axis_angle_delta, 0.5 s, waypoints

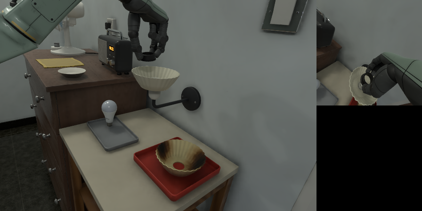R 718 66 328, 11 4 -99, 95 30 11, 38, tips 20 29 148, 30 85 150, 8 86 149, -13 52 68. Camera 474 -481 421, 44 80 -40, 89 -44 9

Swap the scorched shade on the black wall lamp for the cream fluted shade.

position: 2.5 -1.3 -3.3; rotation: 0.17 -0.98 0.11 1.6; gripper: 2.3; thumb: 0.1 2.4 -0.7; index: -0.2 -1.3 -0.3; middle: 0.0 -1.2 -0.3; ring: 0.0 0.0 0.0
